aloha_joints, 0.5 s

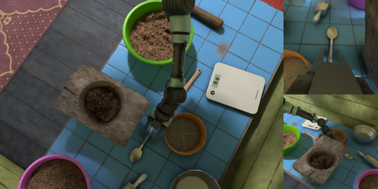R joints 113 -38 -96 58 -75 -36 52, 574 112 15, 59 -31 -74, -47 -88 0, 40. Torso joints 422. Camera 606 97 971, -21 -3 -98, -11 99 -1
[1.971, -0.657, -1.671, 1.015, -1.313, -0.620, 0.913, 0.50, 0.422]

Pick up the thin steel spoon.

[1.970, -0.656, -1.671, 1.016, -1.313, -0.620, 0.914, 0.00, 0.422]
